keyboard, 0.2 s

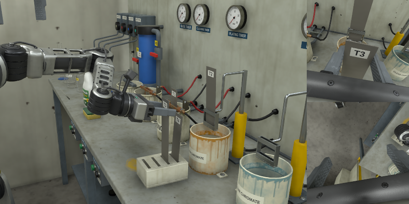R -262 34 639, 0 100 0, 34 0 94, 110. L 42 319 884, 90 24 37, 38 1 -92, 49. Camera 547, 0 32 95, 100 0 0

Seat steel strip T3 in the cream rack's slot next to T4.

L> f13 x10
